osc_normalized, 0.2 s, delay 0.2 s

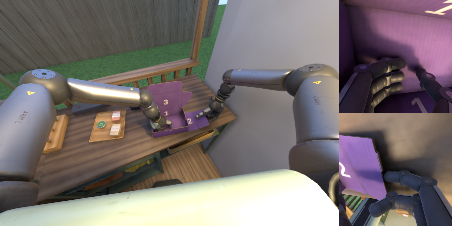R 522 -326 13, -26 32 -91, 4 -94 -34, 59, tips 0 -98 130, 23 -7 134, 0 -22 98, -23 -7 134. L 488 -14 9, 9 -22 -97, 7 -97 22, 21, tips 0 46 147, 23 7 135, 0 7 134, -23 7 136. Base. Head -7 53. Camera 126 -11 655, 60 -7 -80, -12 -99 0

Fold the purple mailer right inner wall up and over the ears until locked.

[0.009, 0.007, -0.004, -0.010, -0.059, 0.157, 0.06, 0.000, 0.000, 0.000, 0.000, 0.000, 0.000, 0.000, 0.000, 0.000, 0.000, -0.005, 0.007, 0.000, 0.000, 0.000, 0.000, 0.000, 0.000, 0.90, 0.000, 0.000, 0.000, 0.000, 0.000, 0.000, 0.000, 0.000, 0.000, 0.000, 0.000, 0.000, 0.000, 0.000, 0.000, 0.000, 0.000]
